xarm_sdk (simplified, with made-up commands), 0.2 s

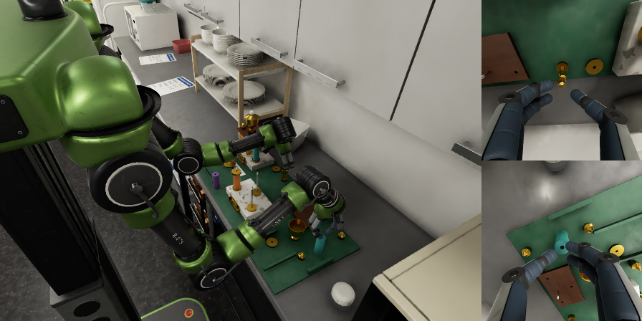R 577 -230 1113, 1 0 -100, -96 29 -1, 13, tips 0 -16 146, 12 14 147, -12 14 147. L 676 121 1103, 25 -6 -97, 22 98 0, 26, tips 0 22 145, 12 -21 147, -12 -21 147. Base. Camera 82 -623 1856, 36 70 -62, 89 -46 -1
right.set_servo_cartesian([577.3, -229.7, 1113.0, -179.7, 0.1, -106.9])
right.set_gripper_position(87)
right.move_thumb(0.0, -15.7, 145.7)
right.move_index(11.5, 14.4, 146.7)
right.move_middle(-11.5, 14.4, 146.8)
left.set_servo_cartesian([675.6, 120.7, 1103.2, 180.0, 15.1, 167.2])
left.set_gripper_position(176)
left.move_thumb(0.0, 22.3, 145.5)
left.move_index(11.5, -21.0, 147.0)
left.move_middle(-11.5, -20.9, 146.6)
base.move(0.0, 0.0, 0.0)

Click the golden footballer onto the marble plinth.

right.set_servo_cartesian([577.3, -229.8, 1113.0, -179.7, 0.1, -106.9])
right.set_gripper_position(191)
right.move_thumb(0.0, -25.7, 145.7)
right.move_index(11.5, 25.4, 146.7)
right.move_middle(-11.5, 25.4, 146.8)
left.set_servo_cartesian([673.7, 120.8, 1079.3, 180.0, 15.0, 165.7])
left.move_thumb(0.0, 22.5, 145.5)
left.move_index(11.5, -21.5, 147.1)
left.move_middle(-11.5, -21.1, 147.0)
base.move(0.0, 0.1, 0.0)
